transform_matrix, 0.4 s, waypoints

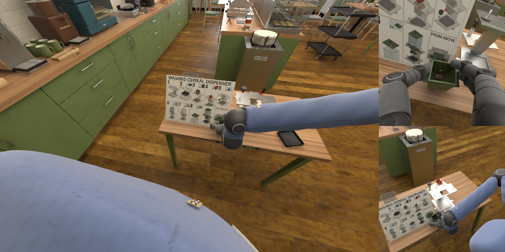R 627 166 104, 73 38 -57, 55 -82 15, 51, tips 0 -36 176, 15 28 176, -15 46 179. Base. Camera 118 42 685, 50 37 -78, 59 -81 0
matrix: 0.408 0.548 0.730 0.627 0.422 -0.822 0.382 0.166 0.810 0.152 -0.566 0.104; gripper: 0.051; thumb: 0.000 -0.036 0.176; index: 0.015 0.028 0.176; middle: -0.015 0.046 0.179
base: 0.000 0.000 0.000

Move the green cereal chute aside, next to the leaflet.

matrix: 0.420 0.531 0.736 0.626 0.427 -0.831 0.356 0.172 0.801 0.164 -0.576 0.094; gripper: 0.035; thumb: 0.000 -0.025 0.173; index: 0.015 0.029 0.176; middle: -0.015 0.028 0.176
